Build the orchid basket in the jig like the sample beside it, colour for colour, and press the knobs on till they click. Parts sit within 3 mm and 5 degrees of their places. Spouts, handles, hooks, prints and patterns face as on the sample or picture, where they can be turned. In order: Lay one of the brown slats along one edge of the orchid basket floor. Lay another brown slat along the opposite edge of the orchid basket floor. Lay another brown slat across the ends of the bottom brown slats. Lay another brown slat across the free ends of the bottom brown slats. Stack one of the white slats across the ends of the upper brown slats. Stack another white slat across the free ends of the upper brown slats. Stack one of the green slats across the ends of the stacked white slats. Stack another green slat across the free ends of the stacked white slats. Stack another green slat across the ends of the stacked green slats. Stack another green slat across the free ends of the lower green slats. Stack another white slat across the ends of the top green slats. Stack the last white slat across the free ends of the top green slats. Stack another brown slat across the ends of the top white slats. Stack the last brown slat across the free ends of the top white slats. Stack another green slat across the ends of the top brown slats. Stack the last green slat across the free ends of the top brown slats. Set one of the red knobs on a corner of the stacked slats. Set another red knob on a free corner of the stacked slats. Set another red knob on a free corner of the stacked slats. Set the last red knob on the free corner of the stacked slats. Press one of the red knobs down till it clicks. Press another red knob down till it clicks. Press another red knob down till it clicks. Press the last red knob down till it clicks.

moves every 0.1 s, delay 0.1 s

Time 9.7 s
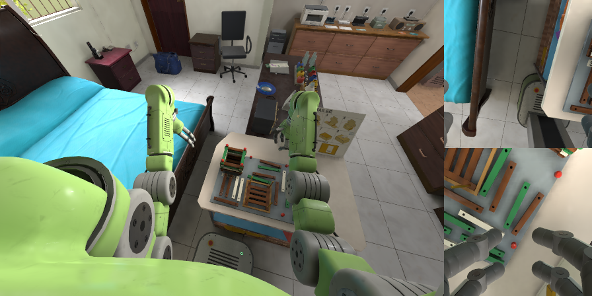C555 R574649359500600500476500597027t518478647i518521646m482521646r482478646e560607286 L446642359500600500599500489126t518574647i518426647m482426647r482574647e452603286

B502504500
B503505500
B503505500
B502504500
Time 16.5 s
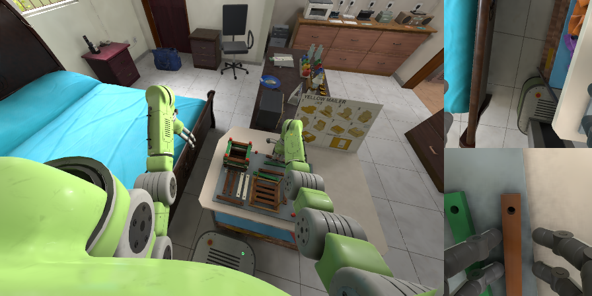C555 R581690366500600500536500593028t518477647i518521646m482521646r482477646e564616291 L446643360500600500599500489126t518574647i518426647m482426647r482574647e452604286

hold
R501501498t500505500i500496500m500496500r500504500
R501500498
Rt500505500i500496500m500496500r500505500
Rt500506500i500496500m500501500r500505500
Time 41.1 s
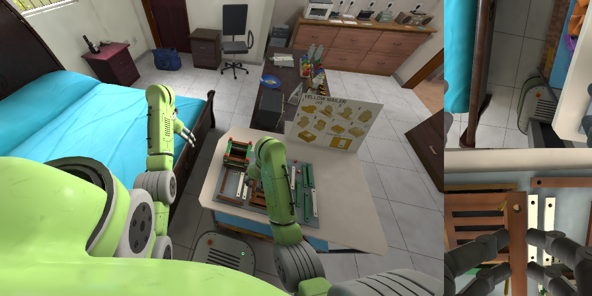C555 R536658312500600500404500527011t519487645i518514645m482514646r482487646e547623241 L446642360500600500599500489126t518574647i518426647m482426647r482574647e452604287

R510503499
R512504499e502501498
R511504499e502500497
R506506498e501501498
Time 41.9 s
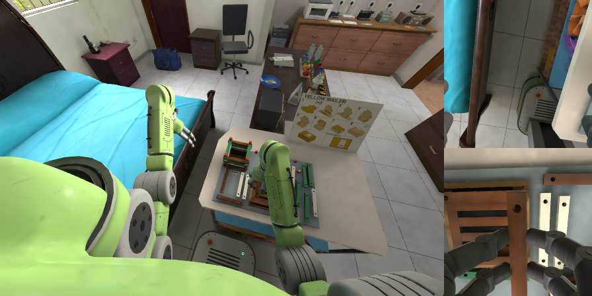C555 R541665312500600500404500527011t519487645i518514645m482514646r482487646e548625239 L446642360500600500599500489126t518574647i518426647m482426647r482574647e452603287

R500531499
R500535499501500500500
R501534499
R501526499
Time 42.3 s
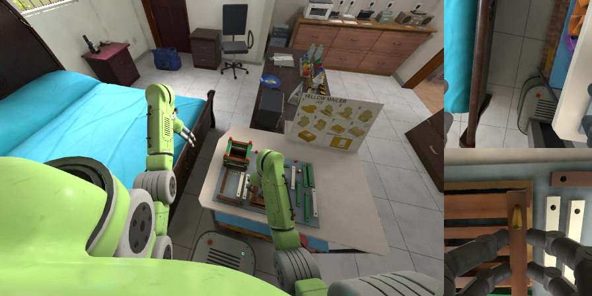C555 R541680312500600500404500527011t519487645i518514645m482514646r482487646e548633237 L446642360500600500599500489126t518574647i518426647m482426647r482574647e452603287

R500517499
R500508499
hold
hold
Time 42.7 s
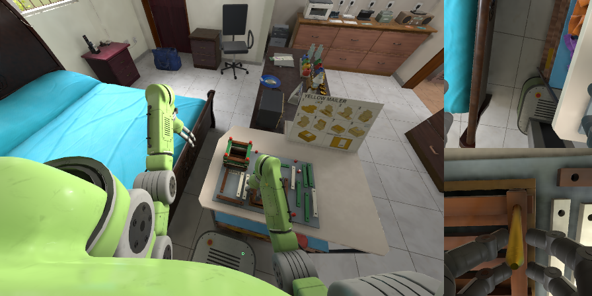C555 R541683312500600500404500527012t519487645i518514645m482514646r482487646e548635237 L446642360500600500599500489126t518574647i518426647m482426647r482574647e452603287

Rt500511495i500483493m500482492r500518492
R500501499t500504499i500494498m500493498r500506498
Rt500499500i500501500m500501500r500499500
Rt500499500i500501500m500501500r500499500
R501500498t500498500i500502500m500502500r500499500
R501499498t500498500i500502500m500502500r500498500
R500496499t500496500i500504500m500503500r500496500
R500491499t500498500i500503500r500497500
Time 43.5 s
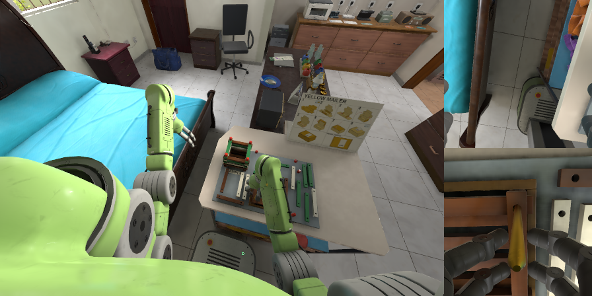C555 R541683312500600500404500527018t519483646i518517646m482517646r482484646e548634237 L446642360500600500599500489126t518574647i518426647m482426647r482574647e452603287

R503483499t500498500m500503500r500496500
R509476499t500498500i500502500m500503500r500497500
R523472498t500497501i500502501
R537471497r500498501
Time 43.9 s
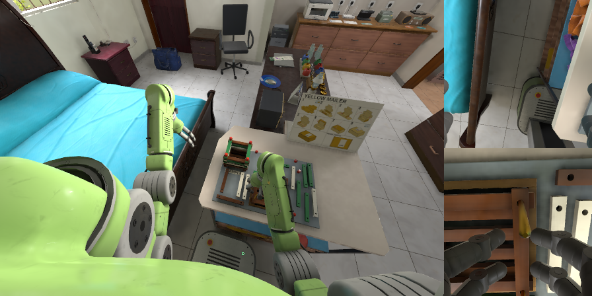C555 R544675312500600501404500527024t519480646i518520646m482521646r482480646e549631237 L446642360500600500599500489126t518574647i518426647m482426647r482574647e452603287

R545472496
R548475496500501500500
R549477497
R549479497
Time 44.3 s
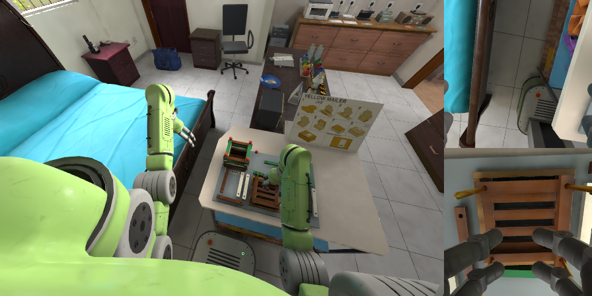C555 R563664311499600501404499527027t519478647i518522646m482521646r482478647e551624238 L446642360500600500599500489126t518574647i518426647m482426647r482574647e452603287

R547484497
R542493497e509484507 Le500501501
R529509497499501499500
R514526498
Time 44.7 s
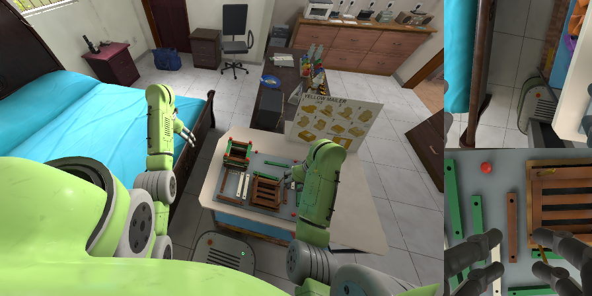C555 R583661309499600500404499528027t519478647i518522647m482521646r482478647e555620241 L446643360500600500599500489126t518574647i518426647m482426647r482574647e452605287

R505540499
R501545500
R499540499
R499530499
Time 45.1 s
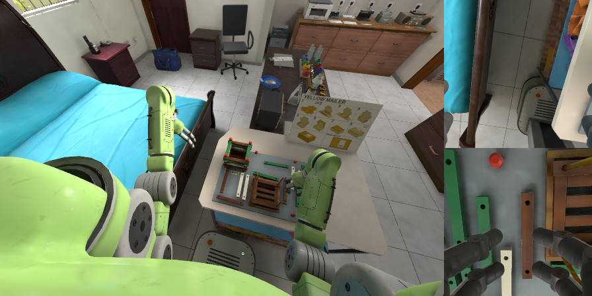C555 R584677309499600499404500528027t519478647i518522647m482521646r482478647e554629240 L446643360500600500599500489126t518574647i518426647m482426647r482574647e452605287

R499515499
hold
hold
hold
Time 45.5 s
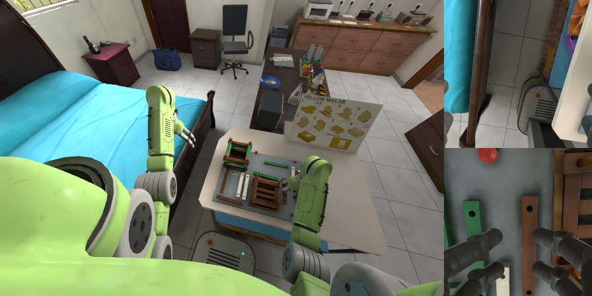C555 R584683309500600500404500528027t519478647i518522647m482521646r482478647e554631239 L446643360500600500599500489126t518574647i518426647m482426647r482574647e452605287

hold
hold
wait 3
R497507498501501500500
R495513497
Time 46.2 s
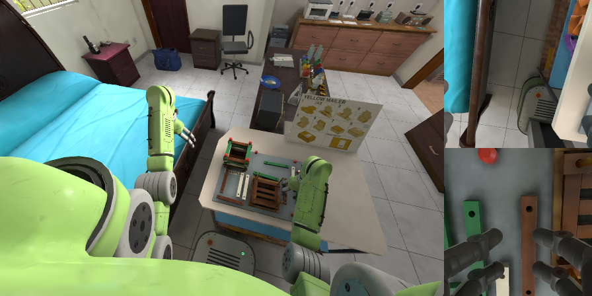C555 R583685309500600500404500529027t519478647i518522647m482521646r482478647e554631239 L446643360500600500599500489126t518574647i518426647m482426647r482574647e452605287

R497512497
R500507499
R503503498
R506501497
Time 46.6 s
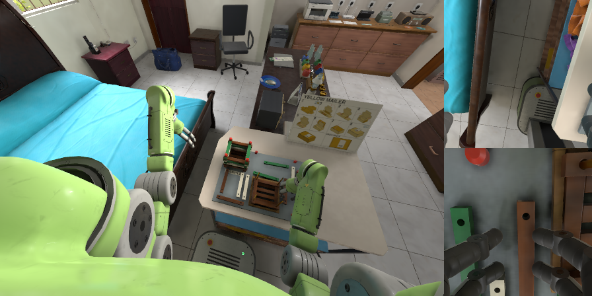C555 R584688309500600500404500529027t519478647i518522647m482522646r482478647e553633238 L446643360500600500599500489126t518574647i518426647m482426647r482574647e452605287

R507500497
R506500497
R501500498i500501500m500500501
R497502500
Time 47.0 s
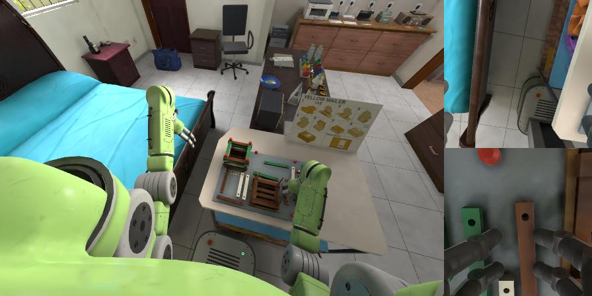C555 R585688308500600501404500529027t519478647i518522647m482522646r482478647e554633238 L446643360500600500599500489126t518574647i518426647m482426647r482574647e452605287

R496505500
R498506500
R500504500
R500501499500500500500
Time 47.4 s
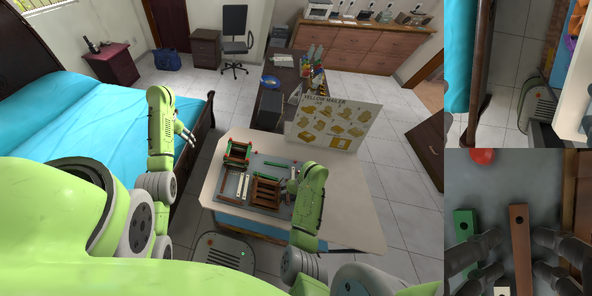C555 R584690309500600501404500529028t519478647i518522647m482522647r482478647e553633238 L446643360500600500599500489126t518574647i518426647m482426647r482574647e452605287

R500501499
hold
Rt500503500i500497500m500496500r500504500
R501501500t500505500i500495500m500494500r500506500
Rt500505500i500495500
Rt500505500i500495500m500493499r500506499
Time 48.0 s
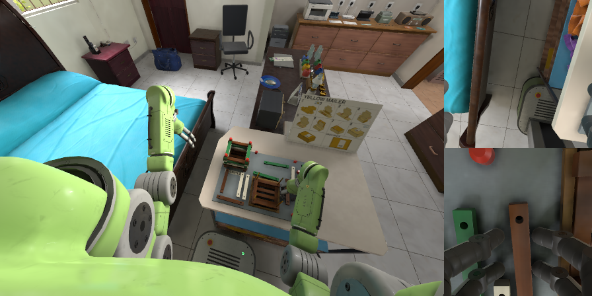C555 R585690309500600501404500529021t519482647i518519647m482520647r482481647e554633238 L446643360500600500599500489126t518574647i518426647m482426647r482574647e452605287

Rt500504500i500495500r500505499
Rt500503499i500496499m500494498r500505499
Rt500509496i500487495m500484494r500513495
R501500499t500512494i500482492m500481492r500517492
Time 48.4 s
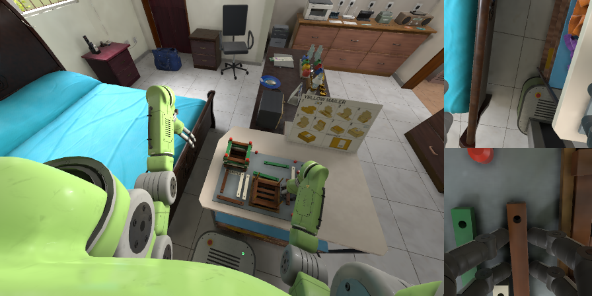C555 R585690309500600500404499529013t519486646i518516646m482516646r482487646e554633238 L446643360500600500599500489126t518574647i518426647m482426647r482574647e452605287

R501497499t500512494i500481491m500481492r500518491
R500486499t500514494i500478490m500479491r500521490
R498473499t500515493i500477489m500477489r500522489
R493461496500499500500i500476489m500476489r500523489
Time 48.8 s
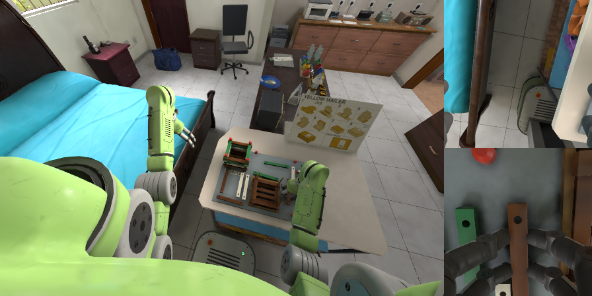C555 R584686309500600500404500529011t519487645i518514646m482515646r482488645e553632238 L446643360500600500599500489126t518574647i518426647m482426647r482574647e452605287

R488454492
R480454488500498500500t500516493
R475459485m500477489
R476469486
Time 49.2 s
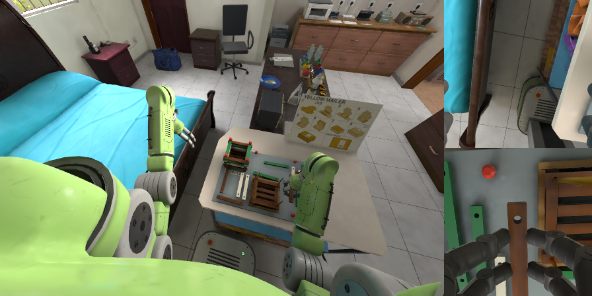C555 R578667305500600501404500527011t519487646i518514646m482515646r482487645e551624234 L446643360500600500599500489126t518574647i518426647m482426647r482574647e452605287

R481479490499499501500
R489490494
Rt500515493i500477489m500478490r500522489
R500500499
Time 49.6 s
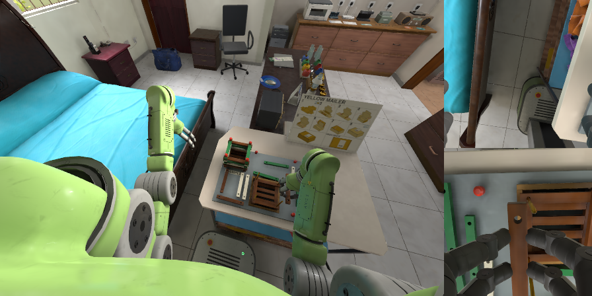C555 R571660302500600500404500526011t519487646i518514646m482515646r482488645e550621232 L446643360500600500599500489126t518574647i518426647m482426647r482574647e452605287

hold
hold
R494500499
R490501500500501500500
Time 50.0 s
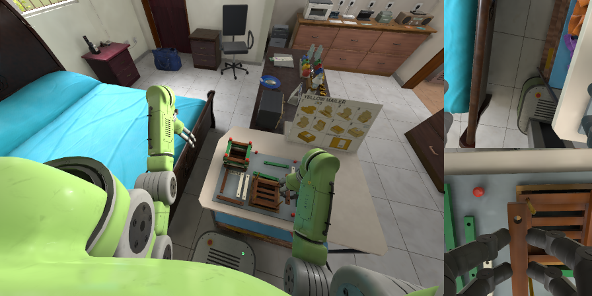C555 R570660302500600500404500526011t519487646i518514646m482515646r482487645e550621231 L446643360500600500599500489126t518574647i518426647m482426647r482574647e452605287

R491504501
R494506501
R497508500
R499511499
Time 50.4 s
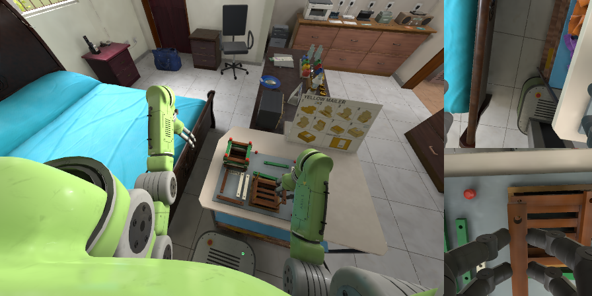C555 R567662303500600500404500527011t519487646i518514646m482515646r482487645e550623231 L446643360500600500599500489126t518574647i518426647m482426647r482574647e452605287

R500520499e499510497
R500530499e499513496
R500536499
R500538499
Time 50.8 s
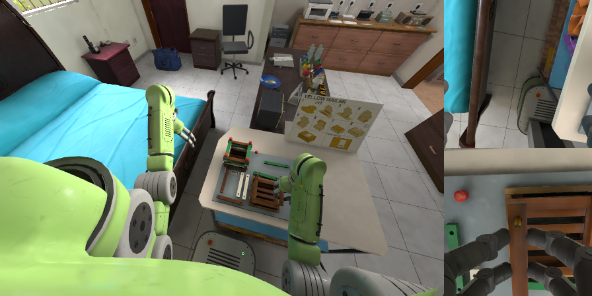C555 R567673303500600500404500527011t519487646i518514646m482515646r482487645e549627230 L446641360500600500599500489126t518574647i518426647m482426647r482574647e452604287

R500531499
R500521499
R500509499
hold
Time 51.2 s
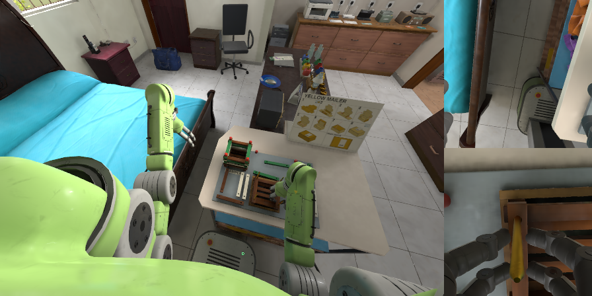C555 R567683303500600500404500527011t519487646i518514646m482515646r482487645e549632229 L446641360500600500599500489126t518574647i518426647m482426647r482574647e452604287

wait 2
R500501499t500511495i500483492m500484493r500517492
Rt500504499i500494498m500494498r500506498
Rt500499500i500501500m500501500r500499500
Rt500499500i500501500m500501500r500499500
R500500499t500498500i500501500m500501500r500499500
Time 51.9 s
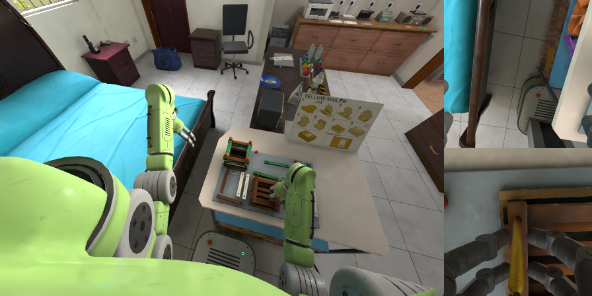C555 R567683303500600500404500527015t519485646i518516646m482517646r482486646e549632229 L446642360500600500599500489126t518574647i518426647m482426647r482574647e452604287

R500499499t500498500i500502500m500502500r500498500
R501496499t500495500i500505500m500505500r500495500
R501492499t500495500r500494500
R502486499
R507482499t500498501r500497501
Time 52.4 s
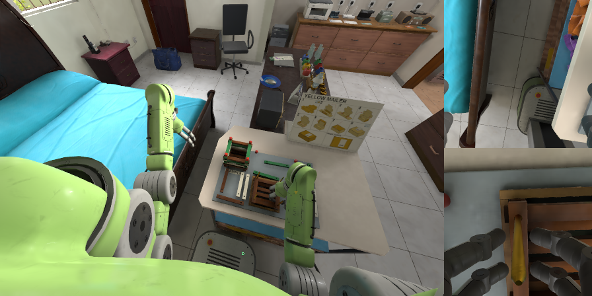C555 R567681303500600500404500527025t519480646i518521646m482521646r482481646e549630229 L446641360500600500599500489126t518574647i518426647m482426647r482574647e452604287

R520485501
R533491503
R543498503
R549504501500501499500
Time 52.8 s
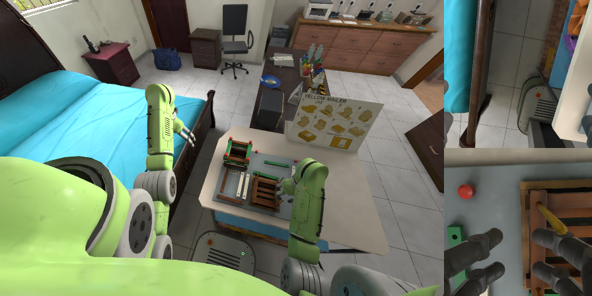C555 R578676304499600500404499527027t519479647i518521646m482522646r482478647e552628234 L446641360500600500599500489126t518574647i518426647m482426647r482574647e452604287

R550507496i500501501
R549508490t500499500
R547508485
R544508483
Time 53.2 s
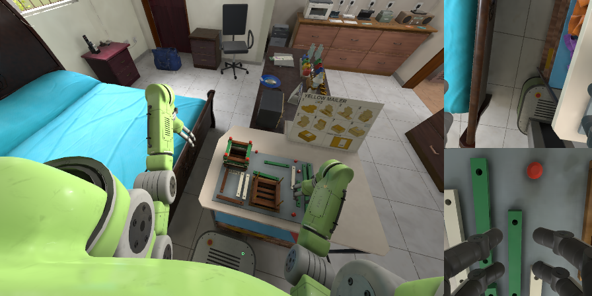C555 R602679300499600500404499528029t519478647i518522647m482522646r482478647e557628239 L446641360500600500599500489126t518574647i518426647m482426647r482574647e452604287

R534507485
R524505488
R512502493
R504500497
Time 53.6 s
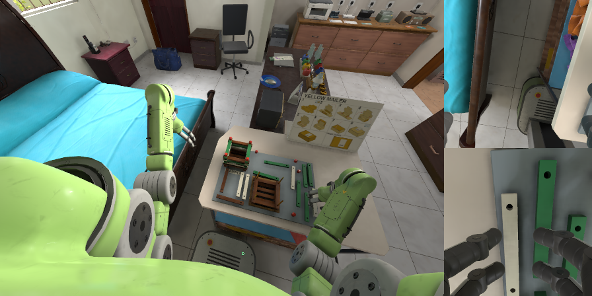C555 R613682295499600500404499528029t519478647i518522647m482522646r482478647e560629240 L446641360500600500599500489126t518574647i518426647m482426647r482574647e451604287

R500499499
hold
hold
hold
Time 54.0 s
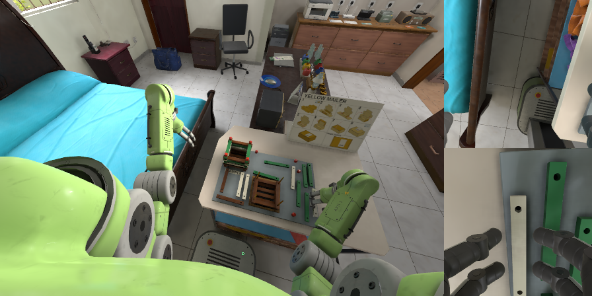C555 R613681295500600500404500528029t519478647i518522647m482522646r482478647e560629240 L446641360500600500599500489126t518574647i518426647m482426647r482574647e452604287

R502506502500501500500
R504512504
R503512503
R501510501
